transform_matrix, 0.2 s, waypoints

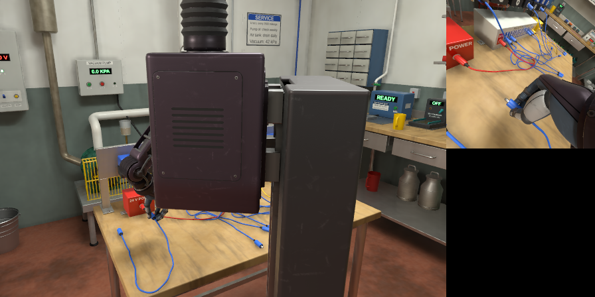R 304 -429 911, 20 0 -98, -71 -69 -15, 8, tips 14 25 105, 16 47 106, 3 46 105, -11 41 102, -23 40 92. Base. Camera -31 476 1414, 12 -95 -28, -99 -12 0
matrix: 0.674 -0.711 0.202 0.304 -0.726 -0.688 -0.002 -0.429 0.141 -0.145 -0.979 0.911; gripper: 0.008; thumb: 0.014 0.025 0.105; index: 0.016 0.047 0.106; middle: 0.003 0.046 0.105; ring: -0.011 0.041 0.102; little: -0.023 0.040 0.092
base: 0.000 0.000 0.000

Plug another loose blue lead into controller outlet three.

matrix: 0.673 -0.710 0.205 0.302 -0.726 -0.688 0.001 -0.430 0.140 -0.150 -0.979 0.911; gripper: 0.000; thumb: 0.015 0.046 0.097; index: 0.016 0.032 0.101; middle: 0.004 0.039 0.102; ring: -0.010 0.039 0.101
base: -0.025 -0.027 -0.087
